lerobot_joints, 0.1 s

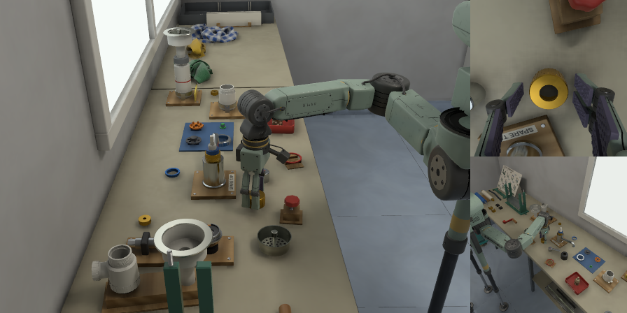R joints 94 91 -86 111 -87 93 -136, 589 -289 30, 0 0 -100, 45 89 0, 69. Torso joints 585. Base. Camera 753 729 738, -10 -86 -50, -99 12 -2
{"j1.pos": 94.0, "j2.pos": 91.3, "j3.pos": -86.0, "j4.pos": 111.0, "j5.pos": -87.3, "j6.pos": 93.3, "j7.pos": -135.9, "grip.pos": 57, "t1.pos": 584.8, "forward.pos": 0.0, "left.pos": 0.0, "turn_left.pos": 0.0}

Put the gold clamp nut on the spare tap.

{"j1.pos": 94.1, "j2.pos": 90.7, "j3.pos": -86.9, "j4.pos": 111.3, "j5.pos": -88.4, "j6.pos": 92.6, "j7.pos": -135.9, "grip.pos": 57, "t1.pos": 584.9, "forward.pos": 0.0, "left.pos": 0.0, "turn_left.pos": 0.0}
